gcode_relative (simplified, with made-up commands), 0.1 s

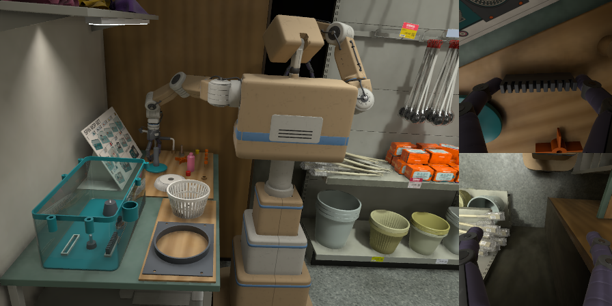R 390 -119 475, 0 0 -100, 0 100 0, 126, tips 0 -74 146, 0 74 147. L 386 600 32, 0 0 -100, 94 -34 0, 91, tips 0 58 146, 0 -49 147. Base. Camera -1254 332 711, 93 -8 -37, -5 -100 7

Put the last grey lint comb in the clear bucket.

T2 G91 G1 X0.0 Y0.0 Z0.0 A0.0 B0.0 C0.0 S86.2
T2 M100 (index) 0.0 2.1 0.0
